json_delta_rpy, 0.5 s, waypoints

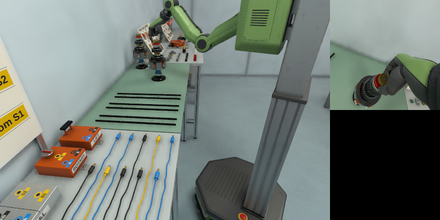R 665 -103 1055, 0 0 -100, 99 15 0, 25, tips 13 19 125, 17 73 126, 6 45 70, -10 42 62. Base. Camera -124 899 1303, 51 -69 -51, -82 -58 -4

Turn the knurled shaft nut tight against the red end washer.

{"arm": {"position": {"x": 0.1, "y": -0.4, "z": -0.2}, "rotation": {"roll": -0.1, "pitch": 0.0, "yaw": -0.1}, "grip": 0.00, "thumb": {"thumb_x": -13.3, "thumb_y": 16.4, "thumb_z": -0.2}, "index": {"index_x": 12.8, "index_y": -16.6, "index_z": -1.8}, "middle": {"middle_x": 0.0, "middle_y": 0.0, "middle_z": -0.8}, "ring": {"ring_x": 0.0, "ring_y": 0.0, "ring_z": -0.3}}}
